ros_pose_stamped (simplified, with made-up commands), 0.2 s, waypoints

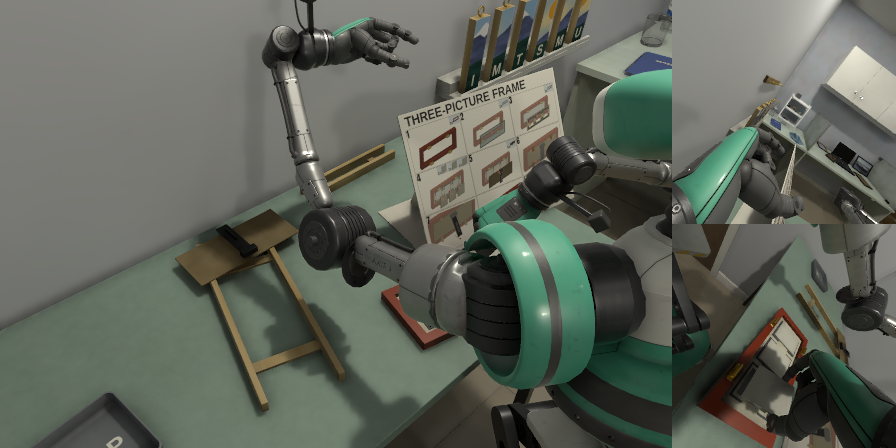R 351 96 54, 28 -2 -96, -31 94 -11, 32, tips 15 14 125, 15 77 125, 6 45 63, -10 43 55, -22 42 51. L 589 213 346, -40 -88 -25, -89 44 -12, 43, tips 15 -7 125, 15 -86 125, 7 -44 74, -10 -40 66, -21 -39 60. Base. Camera -318 491 743, 75 -13 -64, -17 -99 0
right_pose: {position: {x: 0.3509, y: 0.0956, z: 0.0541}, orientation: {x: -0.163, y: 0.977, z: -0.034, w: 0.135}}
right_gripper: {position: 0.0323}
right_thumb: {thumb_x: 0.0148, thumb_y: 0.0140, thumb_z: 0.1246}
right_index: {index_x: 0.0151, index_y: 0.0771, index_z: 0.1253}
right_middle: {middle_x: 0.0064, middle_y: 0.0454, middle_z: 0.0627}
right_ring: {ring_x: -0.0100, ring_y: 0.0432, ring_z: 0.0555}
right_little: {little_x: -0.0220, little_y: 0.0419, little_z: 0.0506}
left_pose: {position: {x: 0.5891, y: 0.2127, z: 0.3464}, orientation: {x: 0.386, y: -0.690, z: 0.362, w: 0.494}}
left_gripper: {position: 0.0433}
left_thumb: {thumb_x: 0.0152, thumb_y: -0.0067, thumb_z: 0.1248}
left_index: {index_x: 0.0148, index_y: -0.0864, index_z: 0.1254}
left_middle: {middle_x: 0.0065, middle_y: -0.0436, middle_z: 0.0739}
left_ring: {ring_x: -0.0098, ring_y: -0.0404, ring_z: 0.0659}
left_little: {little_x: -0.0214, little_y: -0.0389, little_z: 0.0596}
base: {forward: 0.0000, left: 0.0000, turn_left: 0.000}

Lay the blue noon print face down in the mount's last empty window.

right_pose: {position: {x: 0.3509, y: 0.0956, z: 0.0381}, orientation: {x: -0.167, y: 0.976, z: -0.032, w: 0.138}}
right_gripper: {position: 0.0168}
right_thumb: {thumb_x: 0.0152, thumb_y: 0.0260, thumb_z: 0.1234}
right_index: {index_x: 0.0162, index_y: 0.0649, index_z: 0.1235}
right_middle: {middle_x: 0.0064, middle_y: 0.0445, middle_z: 0.0627}
right_ring: {ring_x: -0.0101, ring_y: 0.0427, ring_z: 0.0557}
right_little: {little_x: -0.0214, little_y: 0.0415, little_z: 0.0509}
left_pose: {position: {x: 0.5881, y: 0.2128, z: 0.3472}, orientation: {x: 0.386, y: -0.691, z: 0.363, w: 0.491}}
left_gripper: {position: 0.0421}
left_thumb: {thumb_x: 0.0152, thumb_y: -0.0071, thumb_z: 0.1248}
left_index: {index_x: 0.0148, index_y: -0.0858, index_z: 0.1254}
left_middle: {middle_x: 0.0066, middle_y: -0.0434, middle_z: 0.0735}
left_ring: {ring_x: -0.0099, ring_y: -0.0402, ring_z: 0.0658}
left_little: {little_x: -0.0209, little_y: -0.0391, little_z: 0.0584}
